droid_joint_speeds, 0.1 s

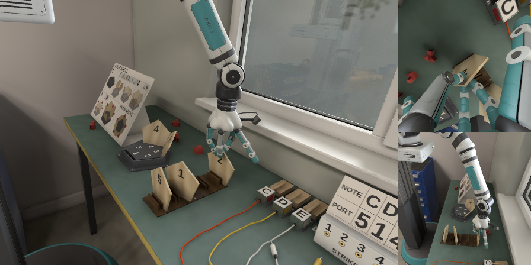R joints 34 77 72 0 31 146, 556 -332 116, 0 0 -100, -100 0 0, 6, tips 0 -10 147, 113 -37 129, 7 9 148, -7 9 148, -112 -37 129. Torso joints 986. Base. Camera 50 -834 486, 58 71 -40, 79 -60 7

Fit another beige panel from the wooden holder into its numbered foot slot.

[0.00, 0.00, 0.00, 0.00, 0.00, 0.00, 1.00, 0.000, 0.106, -0.055, -0.030, 0.011, 0.021, -0.061, -0.083, -0.054, 0.064, -0.073, -0.053, 0.020, 0.011, 0.021, 0.000, 0.000, 0.000, 0.00]
